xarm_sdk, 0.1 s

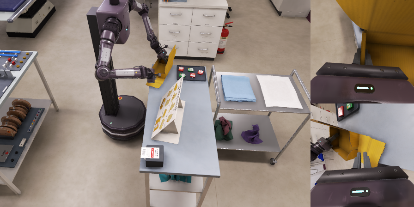R 371 -145 911, 23 64 -73, 13 -77 -63, 7. L 451 164 844, 63 -16 -76, -22 -97 2, 9. Base. Camera 577 -1607 2181, -9 68 -73, 99 15 1
right.set_servo_cartesian([371.1, -144.8, 911.0, -139.3, -15.2, -3.1])
right.set_gripper_position(53)
left.set_servo_cartesian([451.2, 163.8, 844.4, 178.4, -40.7, -11.9])
left.set_gripper_position(70)
base.move(0.0, 0.0, 0.0)

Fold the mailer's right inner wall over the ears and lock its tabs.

right.set_servo_cartesian([366.2, -180.8, 904.1, -137.1, -8.4, -7.7])
right.set_gripper_position(0)
left.set_servo_cartesian([452.0, 163.8, 843.8, 175.8, -41.1, -10.2])
left.set_gripper_position(0)
base.move(0.1, 0.0, 0.0)
